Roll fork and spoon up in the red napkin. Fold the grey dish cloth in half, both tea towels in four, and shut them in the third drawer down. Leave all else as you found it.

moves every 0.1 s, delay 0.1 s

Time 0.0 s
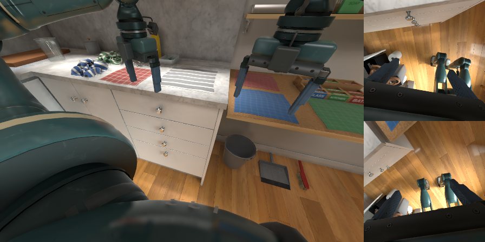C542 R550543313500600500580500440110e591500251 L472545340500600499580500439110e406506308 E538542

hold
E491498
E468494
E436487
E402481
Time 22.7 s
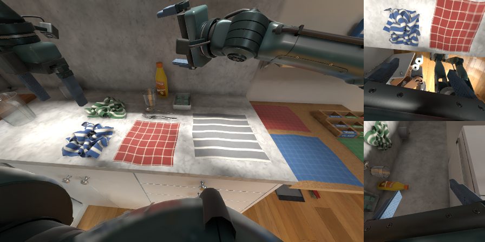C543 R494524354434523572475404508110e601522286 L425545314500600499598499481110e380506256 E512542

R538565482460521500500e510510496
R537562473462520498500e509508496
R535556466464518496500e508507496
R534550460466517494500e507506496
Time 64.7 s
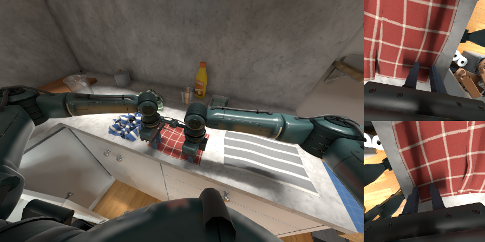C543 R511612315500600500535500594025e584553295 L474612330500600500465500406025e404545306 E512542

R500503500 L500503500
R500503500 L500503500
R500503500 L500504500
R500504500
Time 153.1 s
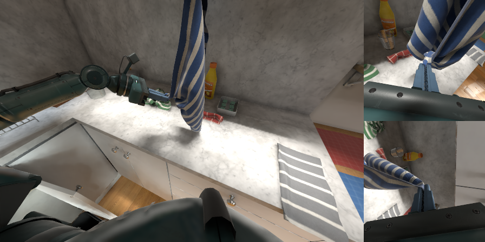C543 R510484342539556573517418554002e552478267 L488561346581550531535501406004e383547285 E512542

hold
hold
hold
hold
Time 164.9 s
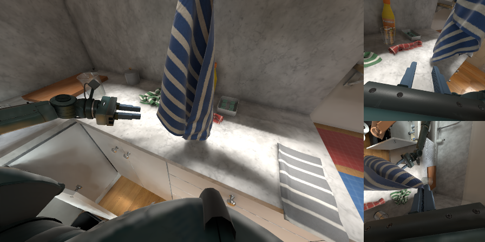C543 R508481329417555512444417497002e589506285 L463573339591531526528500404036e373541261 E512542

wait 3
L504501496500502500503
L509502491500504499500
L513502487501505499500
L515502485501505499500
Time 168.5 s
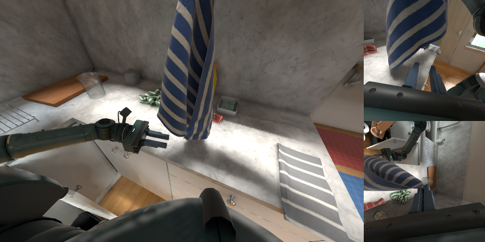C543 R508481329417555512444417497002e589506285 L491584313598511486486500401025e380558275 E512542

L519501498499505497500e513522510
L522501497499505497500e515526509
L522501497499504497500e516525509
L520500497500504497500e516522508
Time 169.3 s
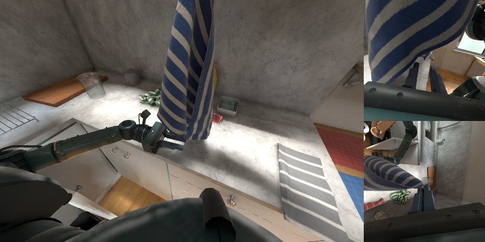C543 R508481329417555512444417497002e589506285 L505584312596501473473500404025e392576282 E512542

L502491499e501503500
L501489499e500501500
L501488500
L500492500
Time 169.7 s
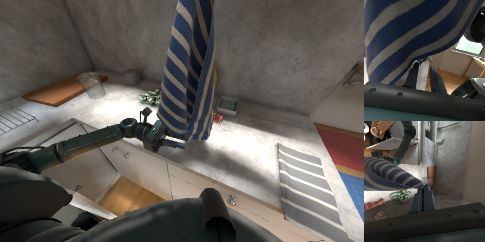C543 R508481329417555512444417497002e589506285 L506581311596500472472500404025e393577283 E512542

hold
hold
hold
hold
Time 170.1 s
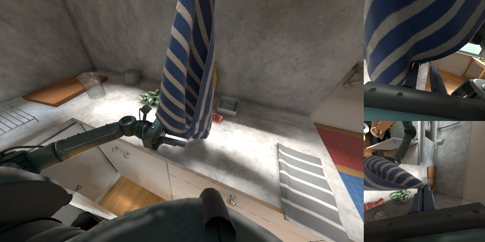C543 R508481329417555512444417497002e589506285 L506579311596500472472500404025e393577283 E512542

hold
hold
hold
hold
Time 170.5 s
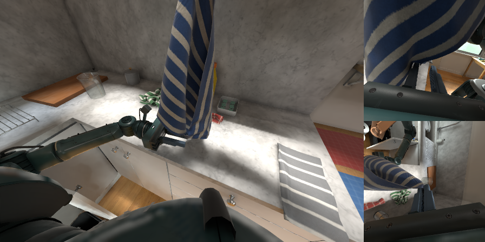C543 R508481329417555512444417497002e589506285 L506579311596500472472500404025e393577283 E512542

hold
hold
hold
hold
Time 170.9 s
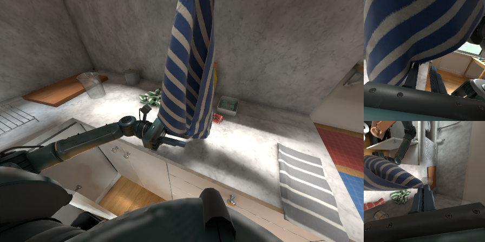C543 R508481329417555512444417497002e589506285 L506579311596500472472500404025e393577283 E512542

hold
hold
hold
hold
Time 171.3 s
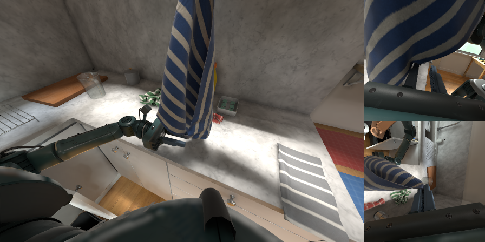C543 R508481329417555512444417497002e589506285 L506579311596500472472500404025e393577283 E512542

hold
hold
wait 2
L502500501
L503500502e505507499
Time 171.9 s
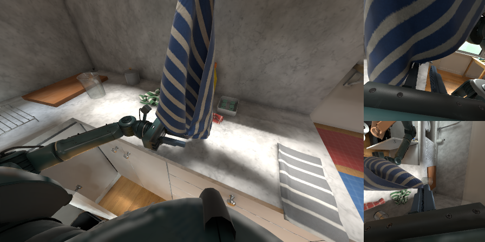C543 R508481329417555512444417497002e589506285 L506579311596500472472500404025e393577283 E512542

L505500503e507510500
L505500504e507508501
L505499504499500499500
L504499503
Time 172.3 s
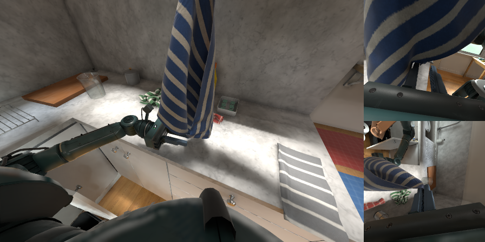C543 R508481329417555512444417497002e589506285 L508579313596500472472500404025e395580283 E512542

hold
hold
hold
hold
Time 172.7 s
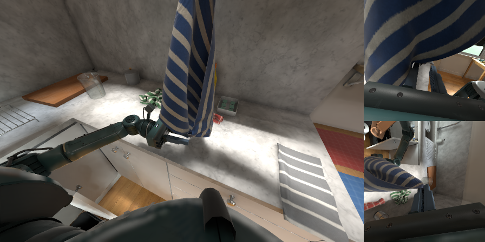C543 R508481329417555512444417497002e590506285 L509579314596499472472500404025e396581284 E512542

hold
hold
hold
hold
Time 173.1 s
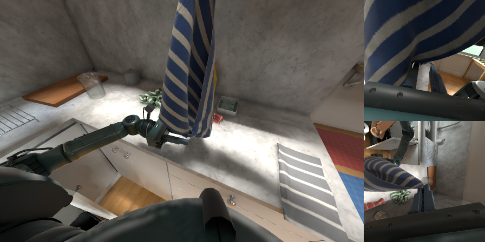C543 R508481329417555512444417497002e590506285 L509579314596499472472500404025e396581284 E512542

hold
hold
hold
hold
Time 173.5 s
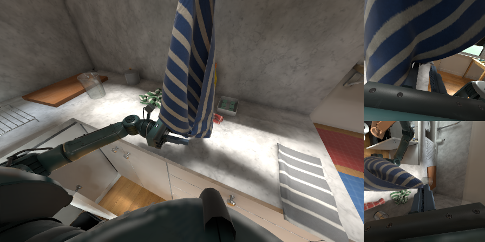C543 R508481329417555512444417497002e590506285 L509579314596499472472500404025e396581284 E512542

hold
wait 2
L499501500500500501515
L496507500501499502500
L492513500501498502500
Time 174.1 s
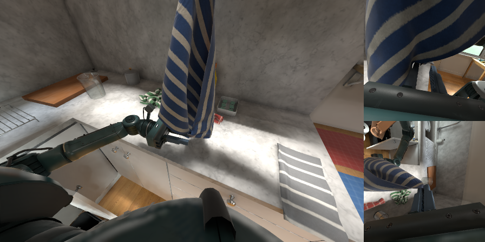C543 R508481329417555512444417497002e590506285 L509579314596500472472500404025e396581284 E512542

L487516499501497503500
L482515500501496505500
L475509501501492506500
L469503502501487505500
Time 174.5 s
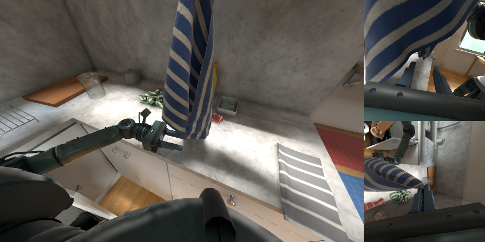C543 R508481329417555512444417497002e590506285 L504585313597505476476500403040e392579279 E512542

L464500503501485505500e469473467
L462499504501485505500e472472465
L465497504500487504500e477470469
L469496503500489503500e482466476
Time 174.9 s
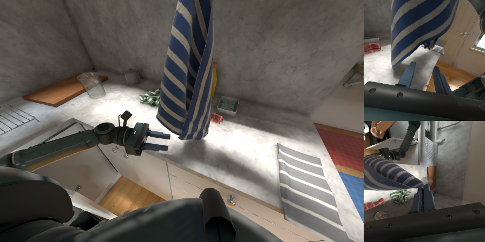C543 R508481329417555512444417497002e590506285 L489586314599513496496500400040e380568266 E512542

L475496503500492503500e487469483
L481497502500494502500e492476488
L490498501500497501500
hold
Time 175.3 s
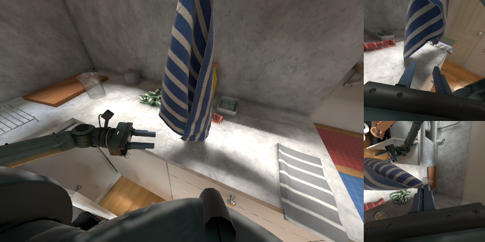C543 R508481329417555512444417497002e590506285 L477584315598518510510500401040e373554258 E512542

hold
hold
hold
hold
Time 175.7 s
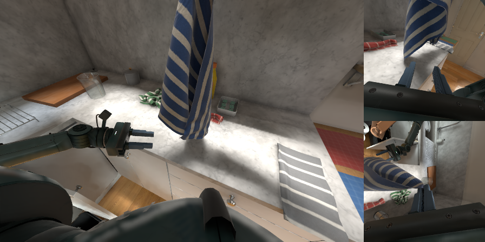C543 R508481329417555512444417497002e590506285 L477584315598518510510500401040e373554258 E512542

hold
hold
R502500500502503498500 L499500500
R504500501504506496500
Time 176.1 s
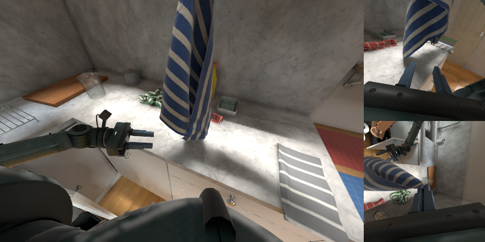C543 R508481329418555512444417498002e590505285 L477584315598518510510500401040e373554257 E512542

R506500501506507495500
R506501501505508495500
R506501501505508495500
R506500501505508495500
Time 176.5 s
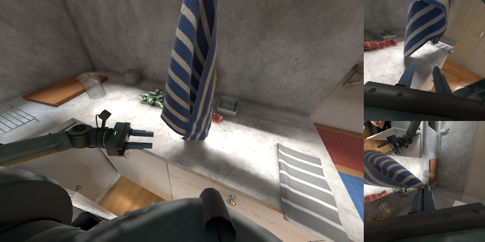C543 R510482330423559523439421498002e592504283 L477584316598518510510500401040e373554257 E512542

R506500501506508495500
R506500502506509495500e507491489
R507501502505509494500
R507500502506509494500
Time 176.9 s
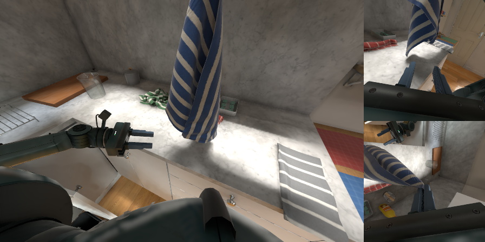C543 R512482330431561538433425499002e595501279 L477584316598518510510500401040e373554257 E512542

R507500502506510494500
R507500502506510494500
R507500503506510494500
R508500503506510494500
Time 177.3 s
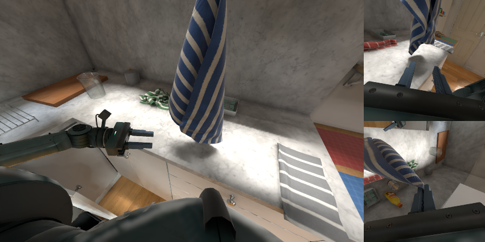C543 R515482331443563552427431503002e597497275 L477584315598518510510500401040e373553257 E512542

R508499503507511493500
R507499503507511493500
R506499503507511493500
R507500504506511493500
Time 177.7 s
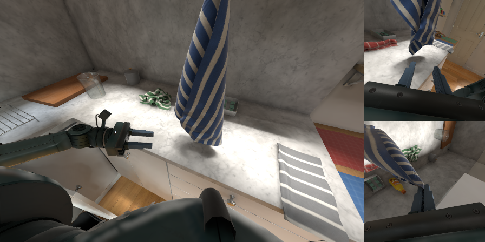C543 R519481333458561567422438508002e597493272 L477584315598518510510500401040e373553257 E512542

R507500504504511492500e493487492
R506500503501510491500e489486493
R507500502499509489500e486486495
R507501502498509489500
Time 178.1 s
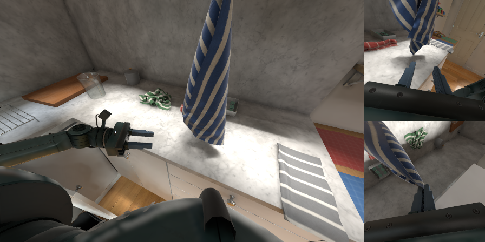C543 R522481335476561576417446517002e594488269 L477584315598518510510500401040e373554257 E512542

R507501503498509489500
R506501503498509489500
R506500503498509489500
R507500503498509489500
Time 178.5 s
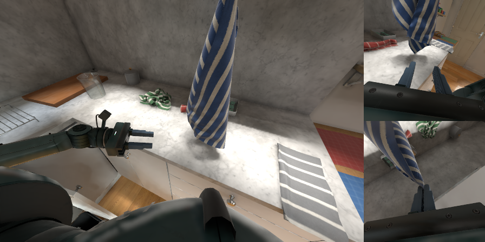C543 R524482336496565576413460529002e587484268 L477584315598518510510500401040e373554257 E512542

R507500504498508490500
R506500504497508491500
R506500503497508491500
R506500503498507491500
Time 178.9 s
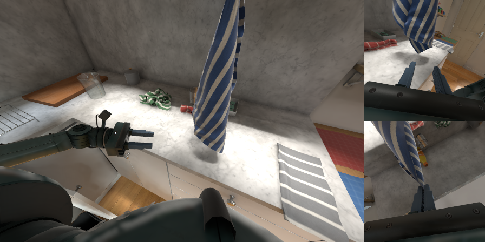C543 R527482337515566573412475541002e579481268 L477584316598518510510500401040e373554257 E512542

R506500503499507491500
R505499503498507491500
R505499503498507491500
R505499503498506492500
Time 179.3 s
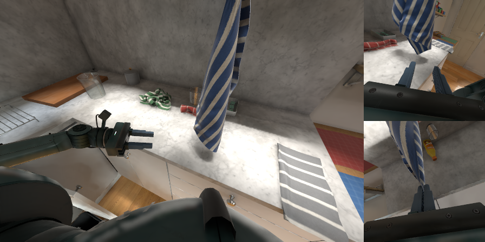C543 R530482339531565569414487550002e572479268 L477584315598518510510500401040e373554257 E512542

R505500503498506492500
R504500503499506492500
R502499502500504495500
hold
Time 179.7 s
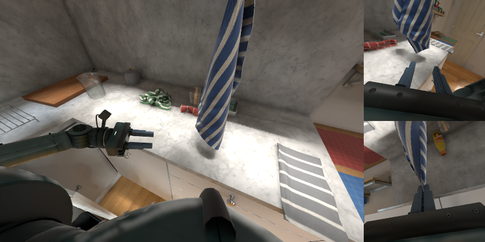C543 R532482340545562565418498558002e566478269 L477584315598518510510500401040e373554257 E512542

hold
hold
hold
hold
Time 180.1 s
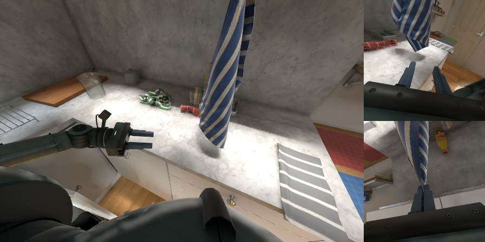C543 R532481340546561564419499559002e565478269 L477584315598518510510500401040e373554257 E512542

hold
hold
hold
hold
